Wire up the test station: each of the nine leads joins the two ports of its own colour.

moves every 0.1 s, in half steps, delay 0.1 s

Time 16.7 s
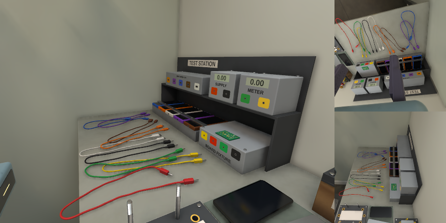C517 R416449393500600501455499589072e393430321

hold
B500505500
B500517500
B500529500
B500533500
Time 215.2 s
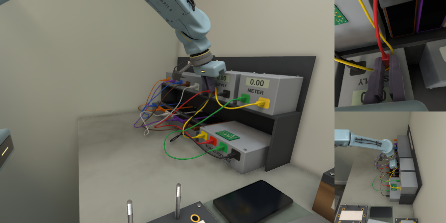C517 R537524396537591519455500589009e462452333

hold
hold
R507500504
R511500506
R512500507
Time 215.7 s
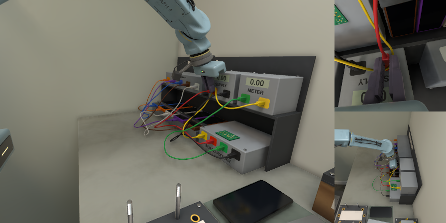C517 R537524396537591519455500589009e462452333

hold
hold
R506502502
R502502501
R500500500
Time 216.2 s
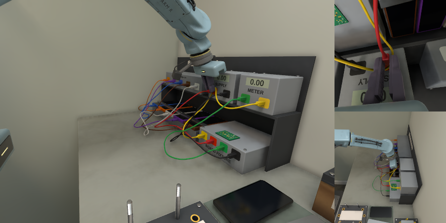C517 R537524396537591518455500589009e462452333

hold
hold
R502500501500500500510
R502500501500500500508
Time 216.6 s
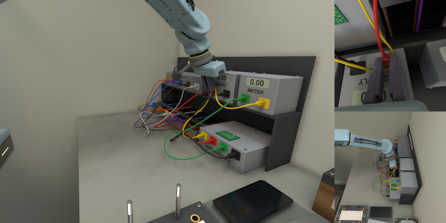C517 R537524396538591519455500589009e462452333

hold
hold
R499500502
R497500503
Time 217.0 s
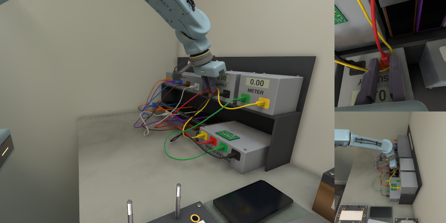C517 R537524396538591519455500589017e462452333

R492488501
R485470496
R467456483500500500511
R440450469e458434460
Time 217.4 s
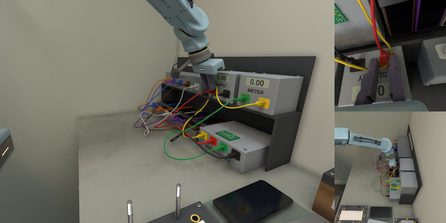C517 R536521396538591519455500589017e461449332

R422450456500500500522
R414456450
R411462448500500500520
R411464450
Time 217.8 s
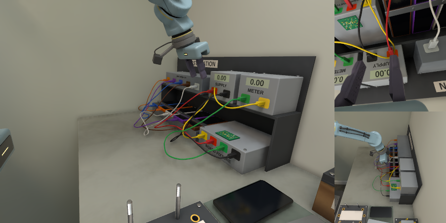C517 R523512389538590519455500589040e449434323

R423468455499500502512
R446478468
R468488482
R485494493
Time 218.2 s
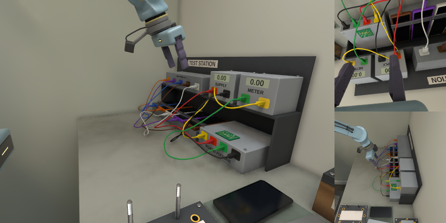C517 R506504379538590519455501589060e434422317

hold
hold
R516508508501500498492
R535514521503500497475
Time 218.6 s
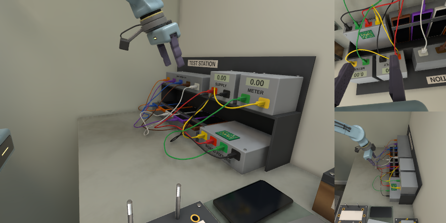C517 R503503377538591519455500589060e432420316

R557522534504500495500e550536518
R572528544504500493470e561548527
R581534546504500493500
R581538549504500493494
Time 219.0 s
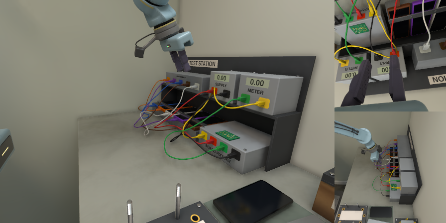C517 R511507383540589521455500589030e442428320

R572536541
R561534532503502497500
R542526522
R524516512
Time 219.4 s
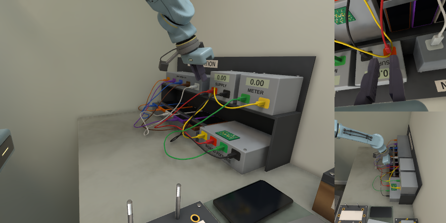C517 R529515393544587522455500589017e454440328

R512508507
R506504502
hold
R500500500
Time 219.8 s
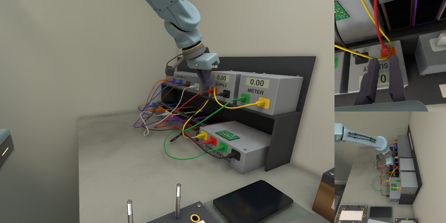C517 R533518394544587522456500590017e457443330

hold
hold
R504508501
R507516504
R511522506
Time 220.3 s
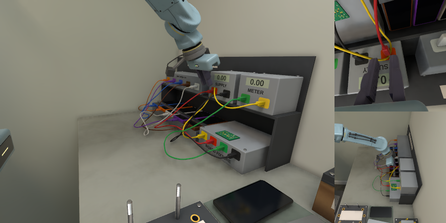C517 R534519395544587522456500590017e457444330

R511520506
R510520503
R509518502500498497495
R506510499
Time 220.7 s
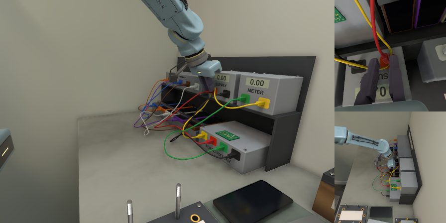C517 R536523396544587522456500590017e459447332

R503502497500500500500
R503500497
hold
hold
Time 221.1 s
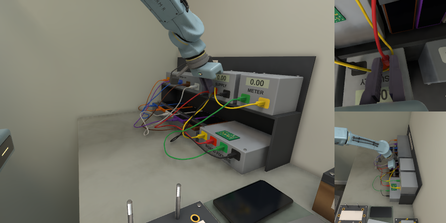C517 R536524395545587523455500589012e460448332

R500500500500500500488
hold
hold
hold
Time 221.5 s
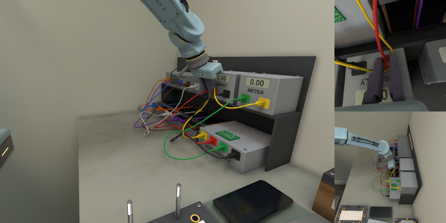C517 R536524395545587523455500589009e460448332

hold
hold
hold
hold
R488500495
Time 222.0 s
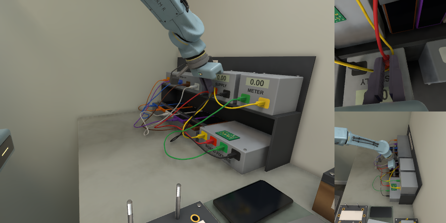C517 R536524395545587522455500589009e460448332

R478500489499500502500
R473498486496502507500
R477496487493506515500
R482494488491508521500
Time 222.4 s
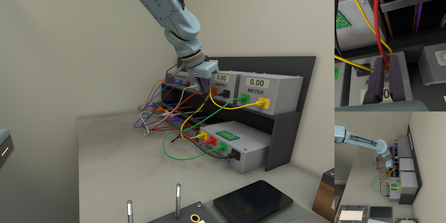C517 R533524394543588521456500590009e458445331

R485492490489510522500
R486492489488510524500
R485494490490510525500e512518507
R485492490488510527500
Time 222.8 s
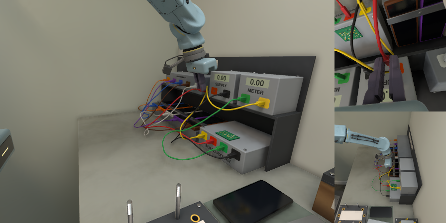C517 R529522391530595512462500593009e459447332

R485492490490508525500
R484492492491508526500
R485490490491510526500
R485492490491510526500
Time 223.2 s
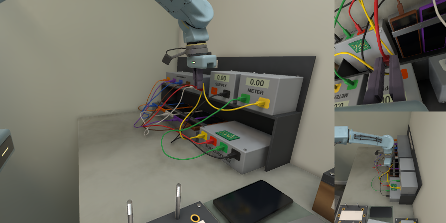C517 R525520389509600503469500595009e461451334

R484492492492510525500
R484490492494510526500
R484490492494508526500
R488492495495506522500
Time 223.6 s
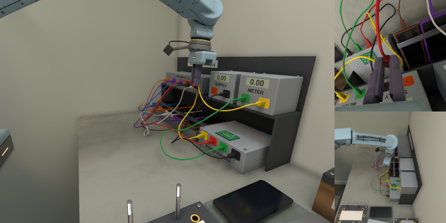C517 R522519387492600498476500597009e463456338

R491494495496506515500
R495498496496504507500
hold
hold
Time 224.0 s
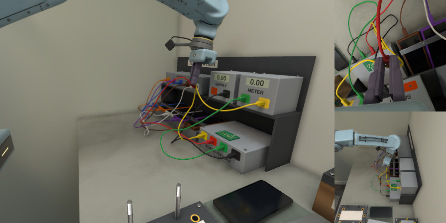C517 R520517386480598496480500598009e464460341

hold
R491496495501502506500
R480490489500504513500
R468484482496506520500
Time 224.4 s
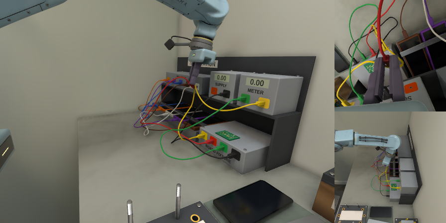C517 R519517385477597496481500598009e464460341

R461482478495506525500
R458482478495508525500
R458480478496508527500
R458480478496508527500
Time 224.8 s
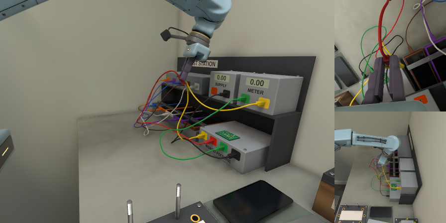C517 R510513381460592495487500599009e464457338

R460482480497508526500
R467484483498506522500
R477488487500504516500
R489494494
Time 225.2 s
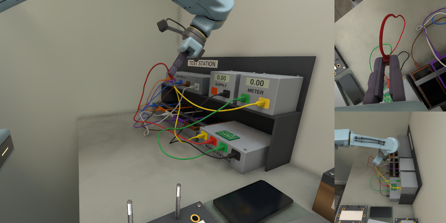C517 R503509377445583495492500600009e464455336

R494498498500500503500
R499500502
hold
hold
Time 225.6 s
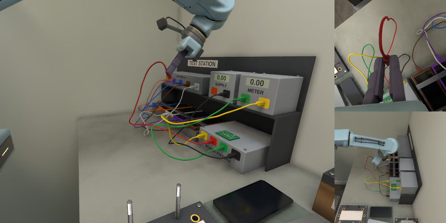C517 R502509377443582496492499600009e463455335

hold
hold
hold
hold
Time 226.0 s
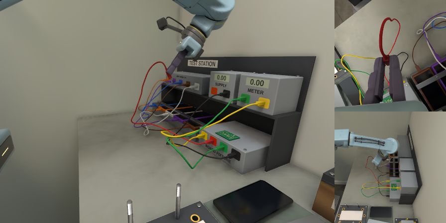C517 R502509377443582496492499600009e463455335

hold
hold
R506504502501498493500
R511510506500496484500e497492495
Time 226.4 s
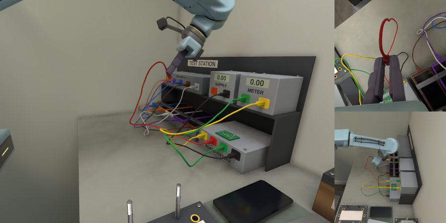C517 R502509377443582496492499600009e463455335

R517514511502492476500
R523516513504488467500
R526516516506488464500
R526516516506488464500
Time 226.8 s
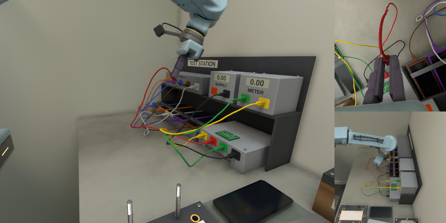C517 R505512378458590494486500599009e462452334

R527518514506488464500
R527516517509488464500
R527516517509488464500
R526514516509488464500
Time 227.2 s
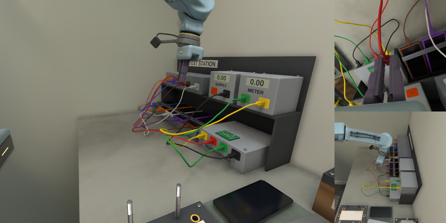C517 R511515382484599497477500597009e458447333

R527516517511488465500
R527514517512488466500
R529516519512488466500
R528514520514488465500
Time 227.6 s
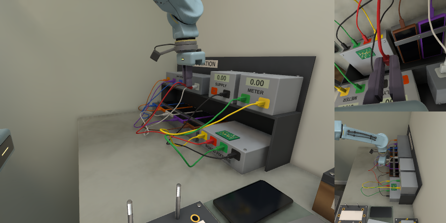C517 R518519386512599505467499594009e455442331

R529512521514488465500
R531514523514488467500
R535516524514490467500e502504501
R538516523513490472500e506510505
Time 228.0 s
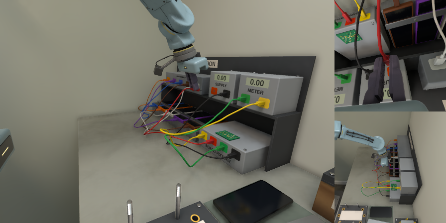C517 R524522391536592517459500591009e454440331

R535514521508494484500
R530510517
R521504509
R510502503
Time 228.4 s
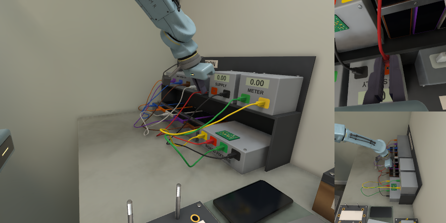C517 R531525395544587522456500590009e456444332

hold
hold
hold
R501498498
R507498495
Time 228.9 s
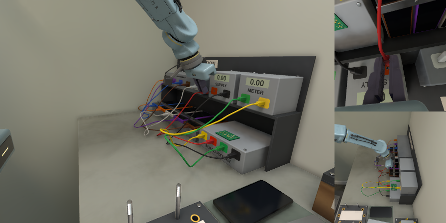C517 R532525395544587522456500590009e457445333

R508496494
R509498492501498498500
R509498495
R508498499500500500500
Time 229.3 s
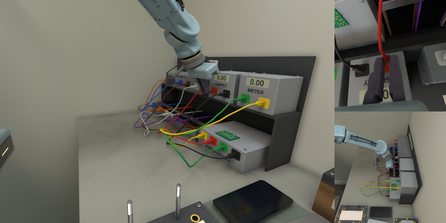C517 R533524394545586523455500589009e457445332

R507500504
R508500506
R509500505
R511500506
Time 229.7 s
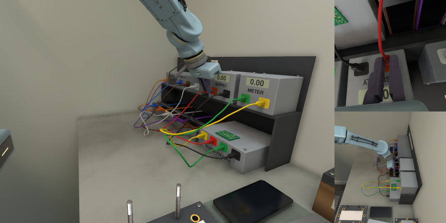C517 R535524394545587523455500589009e458446332

R509500505
R510500503
R512500505
R512500505
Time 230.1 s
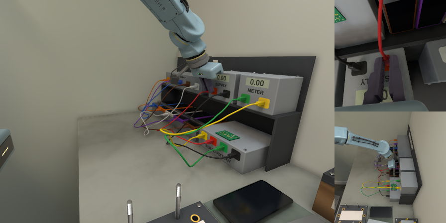C517 R536524395544587523455500589009e459448333

R512500505
R515500507
R518502507
R519502508
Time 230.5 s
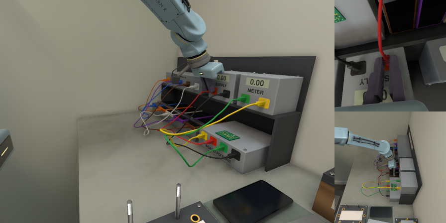C517 R537524396543587522456499590009e460449333

hold
hold
R509502502
R501502498
R497502497
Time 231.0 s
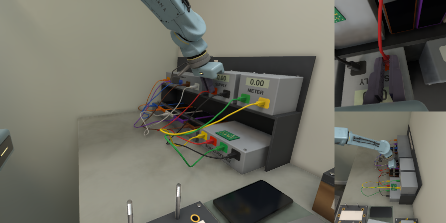C517 R537524396544587522456500590009e460449333

hold
hold
R498500499499500502510
R498500499499500502508
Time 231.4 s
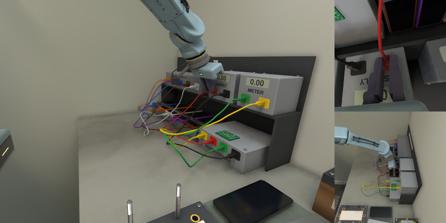C517 R537524396545586523455500589009e459448333

R498500499500500500500
hold
hold
R499500502
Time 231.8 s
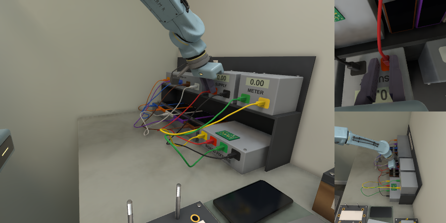C517 R537524396545586523455500589017e459448333

R496496502
R488480498
R475464490500500500511
R452452476
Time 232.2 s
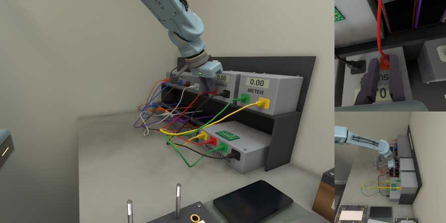C517 R536523396545586523455500589017e458446332

R432450462500500500524
R419452454e436426455
R414456450500500500515
R414460450
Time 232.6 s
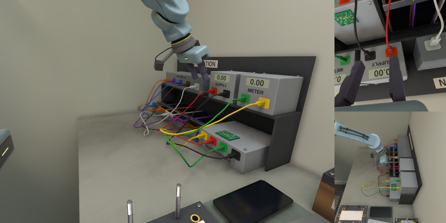C517 R522512388545586523455500589042e447433326

R420464455499500502512
R435472462
R456480474
R479492488
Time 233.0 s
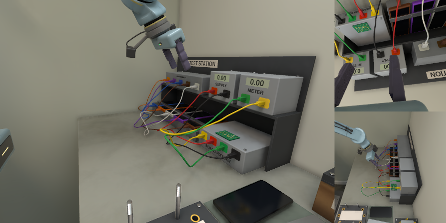C517 R506504379545586523455500589060e431420318

R494498498
hold
hold
R509506515500500500496
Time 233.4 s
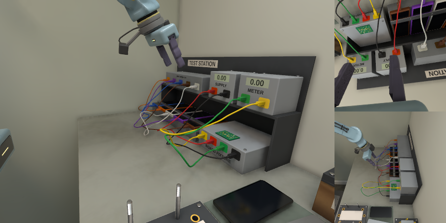C517 R503503377545586523455500589060e429419317

R516512534500500500488
R525520557
R534526572500500500490
R541530583
